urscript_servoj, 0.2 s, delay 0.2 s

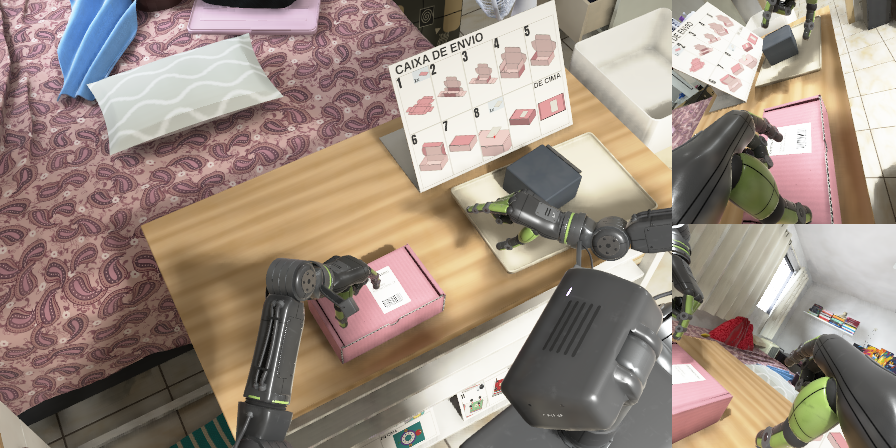R joints 20 95 -52 130 105 23 -24, 432 -262 178, 60 40 -69, 65 26 71, 58, tips 15 -3 124, 15 96 126, 7 44 74, -10 40 66, -22 39 59. L joints 57 23 -49 91 81 -80 -20, 473 13 133, -15 -8 -99, -26 96 -4, 57, tips 15 2 124, 15 -96 125, 6 -43 74, -10 -41 63, -22 -40 57. Torso joints 404. Base. Camera -94 403 1347, 49 -31 -81, -59 -80 -5
servoj([0.3523, 1.6521, -0.9122, 2.2683, 1.8397, 0.4088, -0.4138]) # right
rq_move(102) # right
set_thumb([0.015, -0.003, 0.124]) # right
set_index([0.015, 0.096, 0.126]) # right
set_middle([0.007, 0.044, 0.074]) # right
set_ring([-0.010, 0.040, 0.066]) # right
set_little([-0.022, 0.039, 0.059]) # right
servoj([0.9994, 0.4069, -0.8539, 1.5834, 1.4144, -1.3971, -0.3428]) # left
rq_move(105) # left
set_thumb([0.015, 0.002, 0.124]) # left
set_index([0.015, -0.096, 0.125]) # left
set_middle([0.006, -0.043, 0.074]) # left
set_ring([-0.010, -0.041, 0.063]) # left
set_little([-0.022, -0.040, 0.057]) # left
set_torso([0.404])
set_base([0.000, 0.000, 0.0000])

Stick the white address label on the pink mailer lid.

servoj([0.3522, 1.6521, -0.9136, 2.2681, 1.8374, 0.4099, -0.4109]) # right
set_index([0.015, 0.096, 0.125]) # right
set_little([-0.021, 0.040, 0.059]) # right
servoj([0.9688, 0.6163, -0.7499, 1.7164, 1.4368, -1.4105, -0.2977]) # left
rq_move(103) # left
set_thumb([0.015, 0.003, 0.124]) # left
set_index([0.015, -0.095, 0.125]) # left
set_middle([0.006, -0.043, 0.075]) # left
set_ring([-0.010, -0.041, 0.065]) # left
set_little([-0.021, -0.039, 0.060]) # left
set_base([0.000, 0.000, -0.0005])
